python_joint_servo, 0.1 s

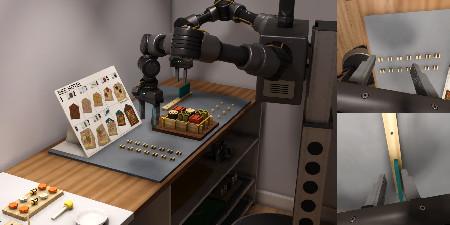R joints 105 40 -125 86 -66 13 -126, 570 -382 878, 0 0 -100, 99 -15 0, 30. L joints 117 45 -121 105 -74 15 27, 510 361 959, 0 0 -100, 87 -50 0, 68. Torso joints 697. Base. Camera -35 2057 1681, 25 -90 -36, -96 -27 0
right.servo_j([1.837, 0.694, -2.176, 1.495, -1.155, 0.235, -2.207])
right.gripper.move(0.030)
left.servo_j([2.039, 0.794, -2.120, 1.833, -1.289, 0.259, 0.464])
left.gripper.move(0.068)
torso.move(0.697)
base.move(0.000, 0.000, 0.000)

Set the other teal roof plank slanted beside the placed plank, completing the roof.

right.servo_j([1.837, 0.761, -2.195, 1.446, -1.158, 0.243, -2.259])
left.servo_j([2.039, 0.794, -2.120, 1.833, -1.288, 0.258, 0.463])
